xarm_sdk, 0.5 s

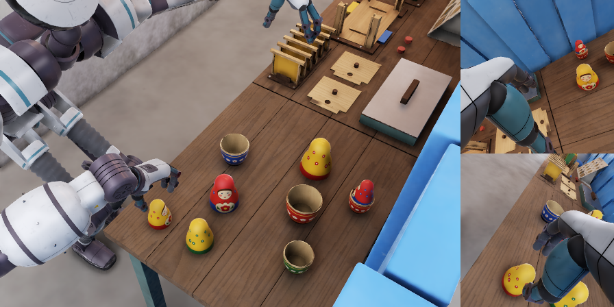R 499 -142 121, -1 1 -100, 17 98 1, 67, tips 22 14 153, 34 102 154, 9 101 154. L 614 426 341, 0 0 -100, -100 0 0, 119, tips 21 13 152, 30 -130 154, 6 -130 154. Camera 1008 -664 1135, -31 57 -77, 88 48 0
right.set_servo_cartesian([498.6, -142.1, 121.1, 179.6, -0.5, 169.9])
right.set_gripper_position(480)
right.move_thumb(21.8, 14.0, 153.1)
right.move_index(33.7, 101.6, 154.5)
right.move_middle(9.0, 101.4, 154.5)
left.set_servo_cartesian([614.3, 425.5, 341.1, 180.0, 0.0, -90.0])
left.set_gripper_position(850)
left.move_thumb(21.4, 13.5, 151.9)
left.move_index(30.0, -129.6, 153.6)
left.move_middle(5.8, -130.1, 154.5)

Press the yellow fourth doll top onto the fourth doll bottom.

right.set_servo_cartesian([497.6, -142.3, 72.4, 179.9, -0.6, 170.0])
right.set_gripper_position(400)
right.move_thumb(21.8, 19.9, 153.1)
right.move_index(33.6, 95.5, 154.5)
right.move_middle(9.0, 95.1, 154.5)
left.set_servo_cartesian([614.3, 425.7, 340.9, 180.0, 0.0, -90.0])
